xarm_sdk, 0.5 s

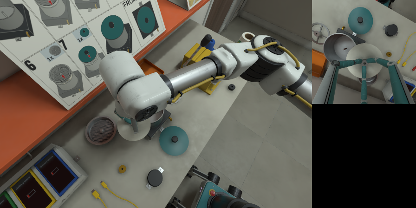R 658 -22 183, 0 0 -100, 20 98 0, 16, tips 0 -13 199, 13 8 199, -12 8 199. Camera 508 110 725, 20 -40 -89, -84 -53 5
arm.set_servo_cartesian([658.2, -21.7, 183.1, -180.0, 0.0, 168.2])
arm.set_gripper_position(76)
arm.move_thumb(0.0, -12.8, 198.9)
arm.move_index(13.4, 8.1, 199.2)
arm.move_middle(-12.0, 7.5, 199.1)

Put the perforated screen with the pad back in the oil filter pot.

arm.set_servo_cartesian([660.7, -72.3, 184.2, -180.0, -0.1, 144.4])
arm.set_gripper_position(5)
arm.move_thumb(0.0, -0.2, 194.9)
arm.move_index(-3.5, -1.9, 192.3)
arm.move_middle(4.9, -2.6, 192.1)
